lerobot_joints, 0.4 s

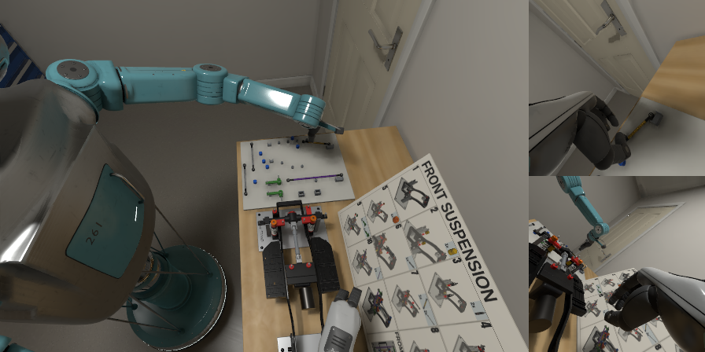R joints 49 19 -13 70 82 -68 -67, 631 -144 145, 35 45 -82, 29 79 55, 12, tips 15 33 124, 21 60 125, 4 60 125. L joints 72 32 -66 61 31 -98 102, 607 380 61, -1 0 -100, -19 -98 0, 7, tips 17 -30 106, 18 -61 108, 6 -43 73. Torso joints 324. Base. Camera 507 -228 732, -7 55 -83, 100 4 -6
{"right_j1.pos": 49.2, "right_j2.pos": 19.1, "right_j3.pos": -12.7, "right_j4.pos": 70.3, "right_j5.pos": 82.2, "right_j6.pos": -67.6, "right_j7.pos": -66.7, "right_grip.pos": 13, "right_thumb_x.pos": 14.8, "right_thumb_y.pos": 32.8, "right_thumb_z.pos": 124.3, "right_index_x.pos": 21.5, "right_index_y.pos": 59.7, "right_index_z.pos": 125.1, "right_middle_x.pos": 4.1, "right_middle_y.pos": 60.1, "right_middle_z.pos": 125.0, "left_j1.pos": 72.0, "left_j2.pos": 31.6, "left_j3.pos": -65.8, "left_j4.pos": 61.4, "left_j5.pos": 31.0, "left_j6.pos": -98.4, "left_j7.pos": 101.8, "left_grip.pos": 7, "left_thumb_x.pos": 17.4, "left_thumb_y.pos": -30.4, "left_thumb_z.pos": 106.2, "left_index_x.pos": 18.2, "left_index_y.pos": -60.6, "left_index_z.pos": 107.6, "left_middle_x.pos": 6.1, "left_middle_y.pos": -43.5, "left_middle_z.pos": 73.2, "t1.pos": 323.9, "forward.pos": 0.0, "left.pos": 0.0, "turn_left.pos": 0.0}

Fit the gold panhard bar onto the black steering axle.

{"right_j1.pos": 49.2, "right_j2.pos": 19.0, "right_j3.pos": -12.7, "right_j4.pos": 70.2, "right_j5.pos": 82.2, "right_j6.pos": -67.6, "right_j7.pos": -66.7, "right_grip.pos": 12, "right_thumb_x.pos": 15.0, "right_thumb_y.pos": 32.9, "right_thumb_z.pos": 123.8, "right_index_x.pos": 21.5, "right_index_y.pos": 59.9, "right_index_z.pos": 125.2, "right_middle_x.pos": 4.1, "right_middle_y.pos": 60.3, "right_middle_z.pos": 125.1, "left_j1.pos": 70.7, "left_j2.pos": 29.5, "left_j3.pos": -65.7, "left_j4.pos": 55.0, "left_j5.pos": 29.6, "left_j6.pos": -94.9, "left_j7.pos": 102.9, "left_grip.pos": 5, "left_thumb_x.pos": 17.4, "left_thumb_y.pos": -32.5, "left_thumb_z.pos": 106.6, "left_index_x.pos": 18.3, "left_index_y.pos": -60.9, "left_index_z.pos": 108.1, "left_middle_x.pos": 6.1, "left_middle_y.pos": -43.4, "left_middle_z.pos": 74.0, "t1.pos": 323.9, "forward.pos": 0.2, "left.pos": 0.1, "turn_left.pos": 0.0}
